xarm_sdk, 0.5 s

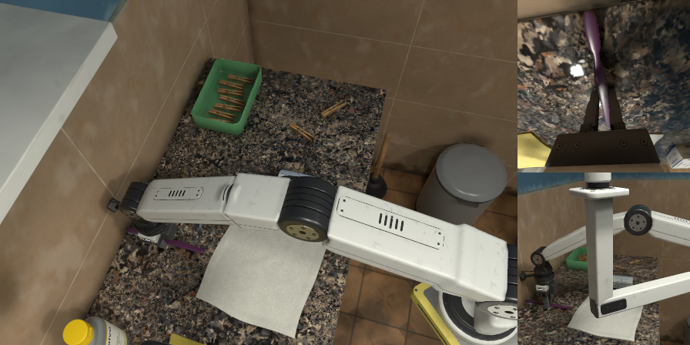R 545 446 924, 0 0 -100, 71 -71 0, 13. Camera 96 375 1834, 47 -18 -86, -47 -88 -7
arm.set_servo_cartesian([545.3, 445.7, 924.1, -179.8, 0.0, 45.1])
arm.set_gripper_position(163)

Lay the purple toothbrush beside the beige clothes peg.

arm.set_servo_cartesian([545.2, 443.5, 946.8, -179.8, 0.1, 45.1])
arm.set_gripper_position(0)
